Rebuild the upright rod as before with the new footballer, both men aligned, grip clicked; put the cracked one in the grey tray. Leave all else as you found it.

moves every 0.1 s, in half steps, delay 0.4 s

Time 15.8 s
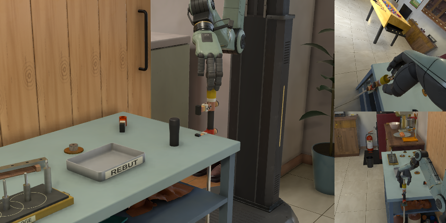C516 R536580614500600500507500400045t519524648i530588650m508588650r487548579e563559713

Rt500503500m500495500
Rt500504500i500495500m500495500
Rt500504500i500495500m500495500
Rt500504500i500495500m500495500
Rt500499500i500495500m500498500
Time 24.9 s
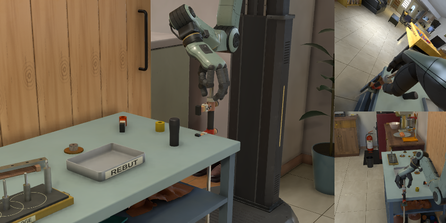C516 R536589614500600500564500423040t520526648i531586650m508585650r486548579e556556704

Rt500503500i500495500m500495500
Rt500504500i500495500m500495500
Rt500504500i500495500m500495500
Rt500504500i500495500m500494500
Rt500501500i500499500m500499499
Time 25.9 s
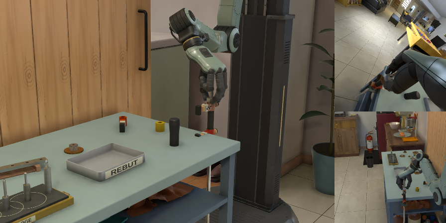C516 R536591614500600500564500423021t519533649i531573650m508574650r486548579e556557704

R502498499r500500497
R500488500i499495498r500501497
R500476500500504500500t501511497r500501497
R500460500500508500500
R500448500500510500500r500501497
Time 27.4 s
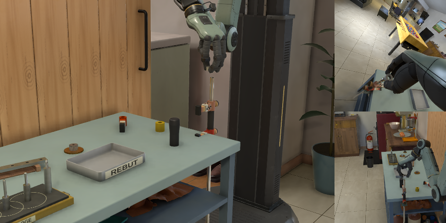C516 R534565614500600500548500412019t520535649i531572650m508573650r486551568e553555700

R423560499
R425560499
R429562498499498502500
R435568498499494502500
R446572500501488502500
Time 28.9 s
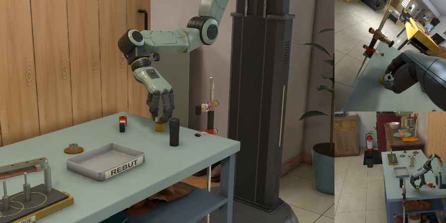C516 R495608613500600500564500424018t520535649i531572650m509573650r486551568e533547692

hold
Rt501512497i499495499m499494498
Rt500504499i500498499m500498499
Rt500499500i500501500m500501500
hold
Rt500499500i500501500m500501500
Ri500501500m500501500
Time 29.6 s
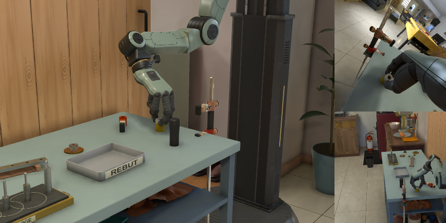C516 R495609613500600500564500424019t520535649i531572650m508573650r486551568e534547692

Rt500497500i500503500m500503500
Rt500494500i500509500m500509500r500499503
Rt500491500i499511500m500511500r500498507
Rt500494500i499510500r500497508
Rt500498500r500499507
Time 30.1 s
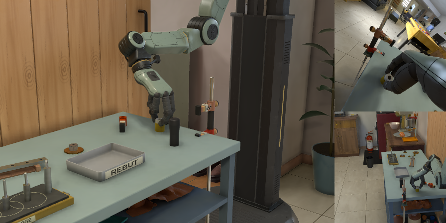C516 R495610613500600500564500424023t520532649i532574650m509575650r486551568e534547692

Rt500501500r500500505
R500494500r500500503
R500474500500506500500r500500502
R500450500500512500500
R506428500500514500500
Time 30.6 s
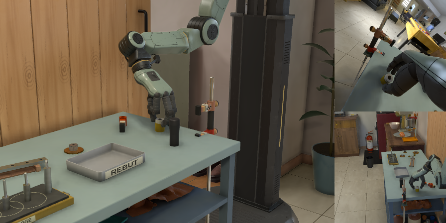C516 R495610613500600500564500424043t519524649i531586650m509586650r486549577e534547692

R515418500500514500500
R529416501500514500500
R546420500502510499500
R564426500501506498500
R577432501
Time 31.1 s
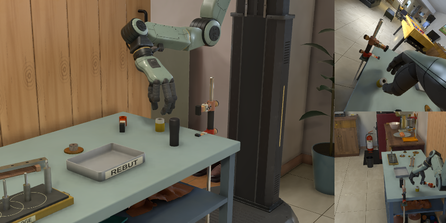C516 R496597613500600500558500418042t520525649i531587650m509587650r486549579e536548694

R583436503
R587438502
R589438499
R587446500499498498500
R575484501499488498500
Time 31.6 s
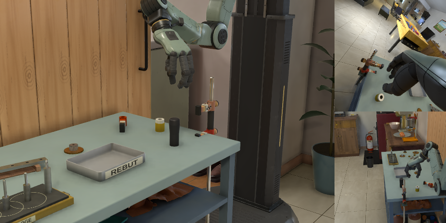C516 R512576614500600500552500414042t520525649i531587650m509587650r486549579e543552697

R558528501502480499500
R531562500501476498500
R508578500499474498500
R500582500499474498500
R500576500500476500500
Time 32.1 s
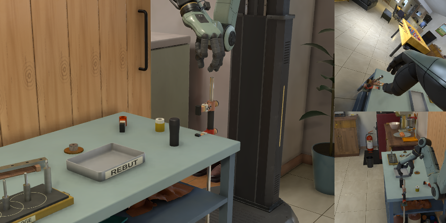C516 R534566614499600500557500418042t520525649i531587650m509587650r486549580e551554697

R500558500500482500500
R500536500500490500500
R500518500498496501500
hold
hold
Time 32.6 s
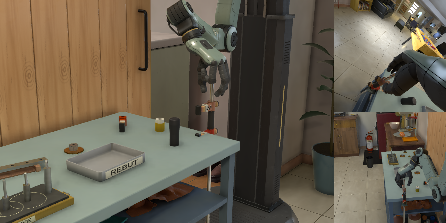C516 R536586614500600501574500433042t520525649i531587650m509587650r486549580e553555700

hold
R500510500t500502500i500498500m500497500
R500522500500498500500t500506500i500495500m500494500
R501526502i500495500
R500524500t500505500i500495500m500494500
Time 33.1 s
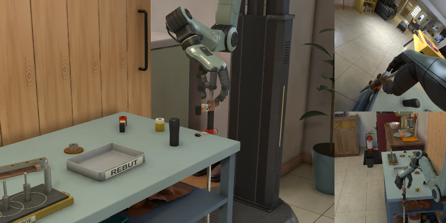C516 R536590614500600500576500435042t520525649i531587650m509587650r486549580e553555700

R500514500t500505500i500495500m500494500
Rt500505500i500495500m500494500
Rt500505500i500495500m500494500
Rt500505500i500495500m500494500
Rt500499500i500495500m500497500
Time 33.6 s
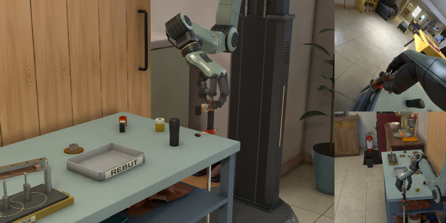C516 R536595614500600500577500436029t520532649i531581650m509579650r486549580e554556701

Ri500494500m500499499
Ri500494500
Rt500513497i499497499m499494498r500500499
Rt501522494i499494497m499489496r500500496
Rt502522494
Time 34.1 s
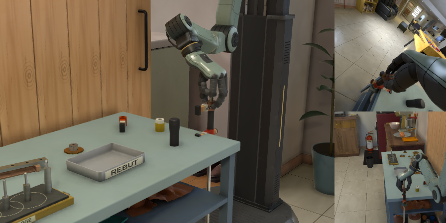C516 R536595614500600500577500436020t520534649i531573650m509573651r486549580e554556701

R500498500i499492497r500500496
R500482500500506500500r500500497
R500462500500514500500r500500497
R500442500500520500500r500501497
R500428500500526500500t501520494i498491497m499489496r500501497
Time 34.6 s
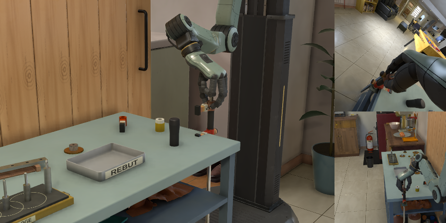C516 R536595614500600500577500436016t520537649i531572650m508572650r486549576e554556701

R500424500500528500500t501523492i498490496m499488495r500501497
R502422499502528499500t501525491i498488495m499487494r500501497
R499422498502528499500t501527491r500501497
R499424498500528500500t501526491r500501498
R494428491500530500500i497488496r500501499
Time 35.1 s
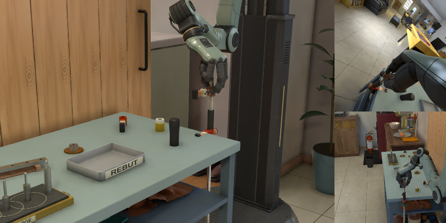C516 R536581614500600499564500423016t521537649i531572650m508572650r486550571e555556702

R483440482500532500500
R463468460498532501500
R445494442496532499500
R435512432496532499500
R432522429496530501500
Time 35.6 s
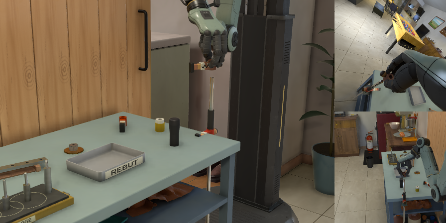C516 R535560613500600500540500408015t520537649i531572649m508572650r486551568e553555699

R431524427495530503500
R431524427495532503500
R431524425494532502500
R431524425492530502500
R431524427493530504500
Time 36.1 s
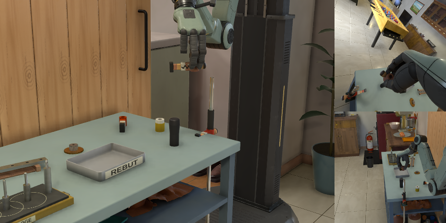C516 R519561596500600497511497401015t520537649i531572650m508572650r486551568e548551690

R431524427495532503500
R431524427495532503500
R433524427493530504500
R434524428493530504500
R437522432495528503500
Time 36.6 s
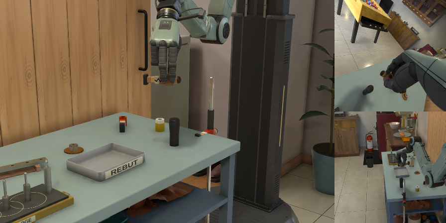C516 R500567575498600494481494402015t520537649i531572650m508572650r486551568e543545680

R443520439495524503500
R448518445495522503500t500526491
R456514452497520503500
R464510458497516503500
R468510463497512503500
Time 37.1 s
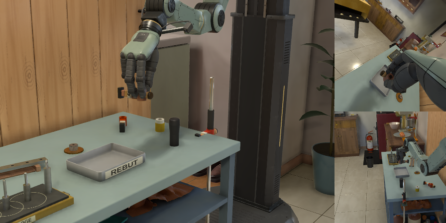C516 R482573556495599491455490411015t520537649i531572650m508572650r486552568e536533666

R473510470497510503500
R479506476499508502500
R489504488
R497502497
hold
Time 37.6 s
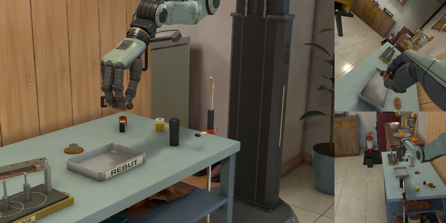C516 R471576543493599489441487420015t520537649i531572650m508572650r486552568e530517653

hold
hold
R500508500e502510501
R500520500e501522502
R500532500e501534502
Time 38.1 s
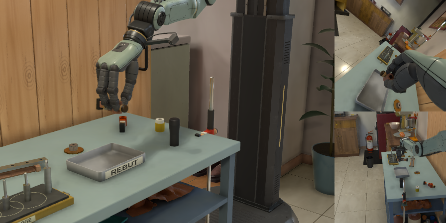C516 R469577541492599489439487422015t520537649i531572650m508572650r486552568e528509648

R500542500e500540500
R500552500e499538498
R500550500e499538498
R500544500e499538498
R500538500e500542500
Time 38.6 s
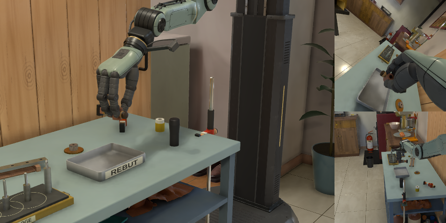C516 R469583541492599489439486422015t520537649i531572650m508572650r486552568e528513648

R500540500t499526491e500542500
R500540500e500542500
R500542500e500542500
R500540500e500542500
R500542500e500542500
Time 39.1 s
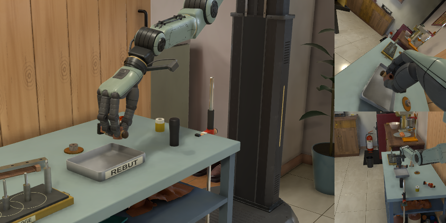C516 R469595541492599489439486422015t520537649i531572650m508572650r486552568e528524648

R500542500e500544500
R500536500e502548501
R500526500e503548503
R500512500
hold
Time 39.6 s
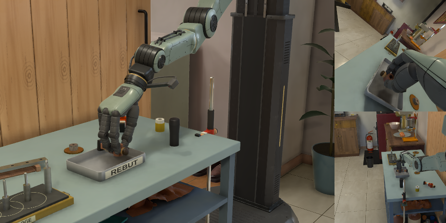C516 R469608541492599489439486422015t519537649i531572650m508572650r486552568e528535648

hold
hold
hold
Rt500517495i499492497m500491496
Rt500504499i500498499m500498499
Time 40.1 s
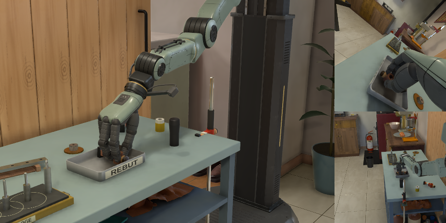C516 R469612541492599489439486422015t519537649i531572650m508572650r486552568e528544648

Rt500499500i500501500m500501500
hold
Rt500499500i499501500
Ri500501500m500501500
Rt500497500i500504500m500503500
Rt500493499i500507500m500510499r500498504
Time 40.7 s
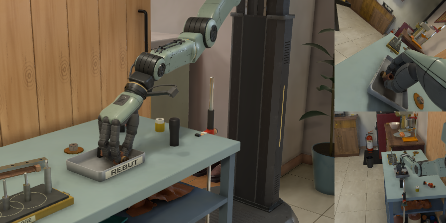C516 R469612541492599489439486422018t519536649i531573650m508573650r486552568e528544648

Rt500491500i500510500m500511499r500497507
Rt500492500i500510500m500510499r500497508
Rt500496500m500505500r500499507
Rr500500505
hold
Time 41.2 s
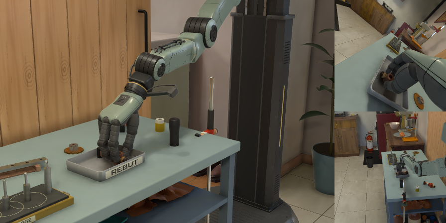C516 R469612541492599489439486422026t519532649i531577650m508578650r486551568e528544648

Rr500500502
R500498500
R501490502
R501480502
R501466502
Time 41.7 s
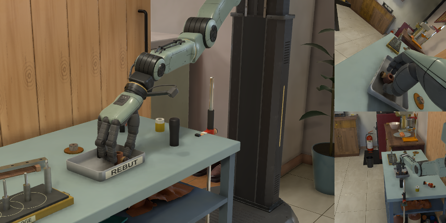C516 R469612541492599489439486422043t519525648i531587650m508587650r486548579e528544648

R502454506500502500500
R500442516500504500500
R500438531502508499500
R496460557501516498500
R495488576501522496500
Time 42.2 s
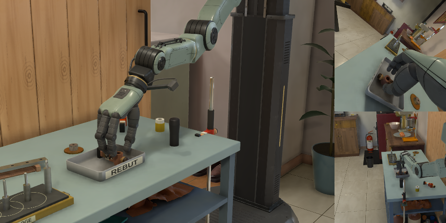C516 R469606541492599489439486422043t519525648i531587650m508587650r486548580e529546650

R493506591503526495500
R490510598505528495500
R490514602505530495500
R490514604505530495500
R492516603505530495500
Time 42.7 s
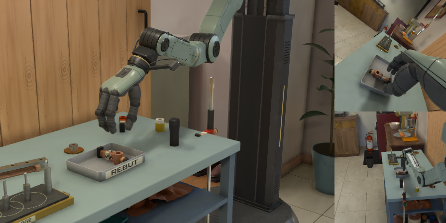C516 R469596555492599490429487431043t519525648i531587650m508587650r486548580e532558658

R490516604505530495500
R490516604505530495500
R490516602505530495500
R490516602505530495500
R490514604505530495500
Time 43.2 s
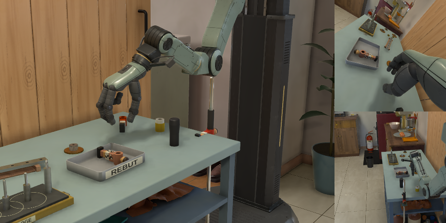C516 R466599584494600494412492453043t519525648i531587650m508587650r486548580e536573672

R491514601505528497500
R492514595505528497500
R491512575505522497500
R493508552503514497500
R497506528501508498500
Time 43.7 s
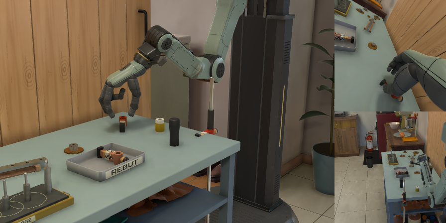C516 R464603612498600497402497479043t519525648i531587650m508587650r486548580e540582686

R498504509502504499500
hold
R500500500
hold
R502512499t501504500i500496500m500496500
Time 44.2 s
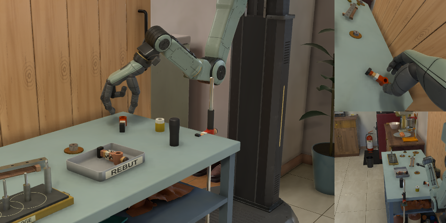C516 R463605627500600499400500494043t519525648i531587650m508587650r486548580e542585693

R504528499m500495500
R504536499t500504500i500496500m500495500
R504536499500502500500t500504500i500496500m500495500
R502524499i500496500m500495500
R502510499t500503500i500496500m500495500
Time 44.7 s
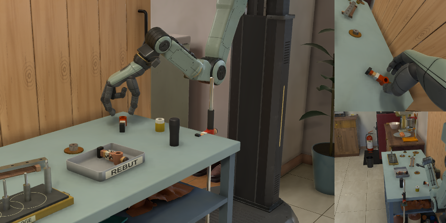C516 R463607627500600500400500494039t519527648i531585650m508585650r486548580e542585693

Rt500503500i500496500m500495500
R500500500t500504500i500496500m500495500
Rt500504500i500495500m500495500
Rt500504500i500495500m500495500
Rt500499500i500495500m501500500
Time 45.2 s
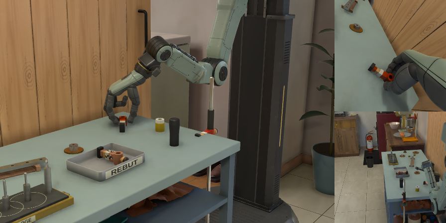C516 R464613627500600500400500495027t520532648i531579650m508577650r486548580e544587695

Ri500495500
Rt500508498i499498499m500496498r500500499
Rt502519495i499495497m499491496r500500497
Rt502520495i499495498m499491497r500500496
Ri499493498
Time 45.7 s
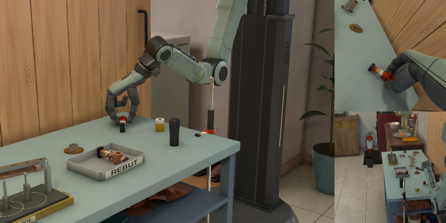C516 R464613627500600500400500495020t520534649i531573650m508573650r486548580e544587695

Rr500500497
R500496500t501516495m499490496r500500497
R500490500r500500497e500490500
R500480500r500501497e500478500
R500470500r500501497e501468502
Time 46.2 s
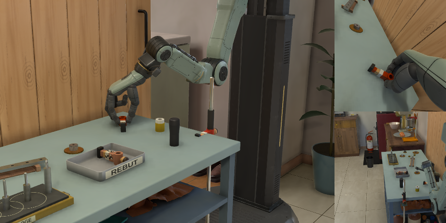C516 R464613627500600500400500495016t520537648i531572650m508573650r486548576e544587695

R500462500e500462500
R500454500r500501497e498458499
R500448500e498458499
R500452500e498458499
R500458500r500502498e500460500
